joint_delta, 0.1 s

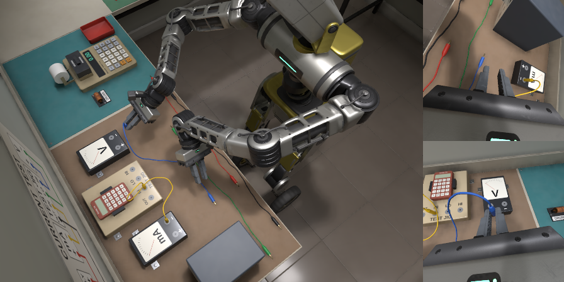R joints 53 51 -65 105 23 -67 54, 573 -258 142, 74 -11 -66, 0 -99 17, 11. L joints 87 -7 -113 66 75 -105 -3, 475 51 116, 17 65 -74, 95 10 31, 21. Torso joints 468. Base. Camera 703 400 1182, -28 -37 -89, -81 59 1

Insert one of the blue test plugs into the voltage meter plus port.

R484455516389501598511489 L473482502445519499410500
